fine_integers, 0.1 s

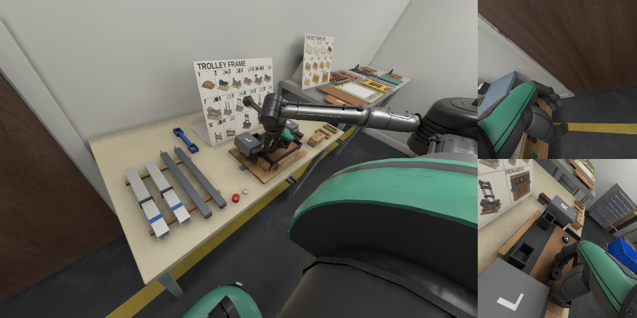R 393 -494 826, 1 -1 -100, -1 -100 1, 29, tips 15 25 124, 23 69 126, 7 69 125, -10 40 61, -22 40 55. L 392 497 929, 0 0 -100, -90 -44 0, 31, tips 15 -24 125, 24 -70 125, 6 -70 125, -10 -40 66, -21 -39 60. Base. Head -42 34. Camera 171 -59 1198, 46 -55 -69, -65 -74 16
39288,-49358,82579,31362,-84,112,2897,1496,2517,12433,2343,6893,12563,683,6936,12543,-996,4018,6100,-2199,3954,5502,39172,49696,92869,26658,-16523,-14,3102,1531,-2377,12450,2367,-6976,12511,599,-6982,12487,-950,-4027,6635,-2139,-3858,6010,0,0,0,-7325,5962

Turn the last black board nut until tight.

39139,-49354,82575,30525,7524,24,2960,1491,2483,12446,2337,6889,12578,679,6903,12540,-996,4018,6300,-2099,3954,5702,39127,49716,92892,26659,-16525,-1,3083,1542,-2346,12456,2368,-7048,12478,644,-6986,12495,-950,-4027,6646,-2105,-3857,5980,1,3,-1,-7315,5964
